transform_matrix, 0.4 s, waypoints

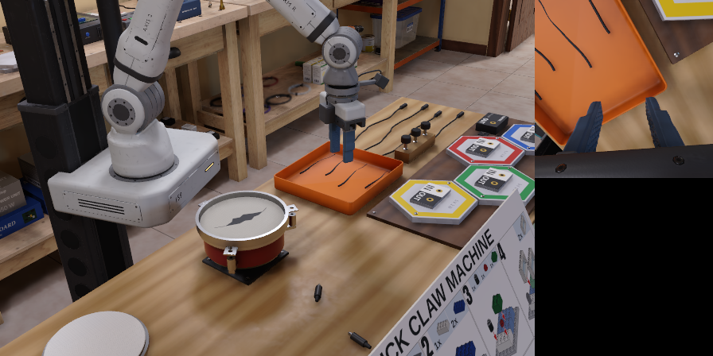R 528 56 123, 0 0 -100, 71 -71 0, 44. Base. Camera 823 -1017 673, -35 80 -48, 93 37 -5
matrix: 0.706 0.708 -0.001 0.528 0.708 -0.706 0.002 0.056 0.001 -0.002 -1.000 0.123; gripper: 0.044
base: 0.000 0.000 0.000

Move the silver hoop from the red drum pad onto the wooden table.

matrix: 0.906 0.424 -0.002 0.490 0.424 -0.906 -0.004 -0.041 -0.003 0.003 -1.000 0.133; gripper: 0.060
